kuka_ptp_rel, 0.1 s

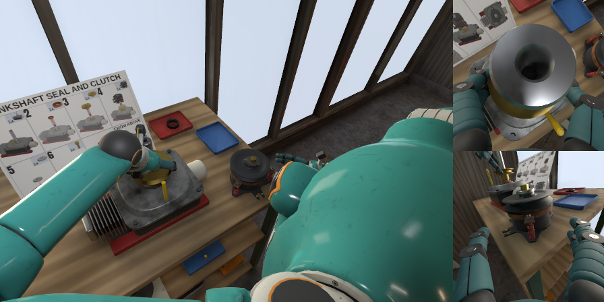R joints -19 70 -35 118 -142 -34 -87, 273 -246 49, 74 66 -11, 65 -75 -11, 126, tips 0 -75 146, 12 74 146, -12 74 146. L joints 81 65 -73 114 -104 51 -65, 498 103 168, 35 -41 -84, -73 -68 2, 98, tips 0 56 146, 12 -59 147, -12 -61 147. Torso joints 479. Base. Camera 72 326 708, 44 -55 -71, -74 -67 7

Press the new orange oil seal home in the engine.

L: PTP_REL {A1 -0.11, A2 -0.05, A3 -0.04, A4 -0.05, A5 -0.12, A6 -0.08, A7 -0.01}
L: GRIP(83.7)
L: SET_thumb({thumb_x 0.0, thumb_y 14.7, thumb_z 5.5})
L: SET_index({index_x 0.0, index_y -13.0, index_z 4.0})
L: SET_middle({middle_x 0.0, middle_y -11.1, middle_z 1.6})
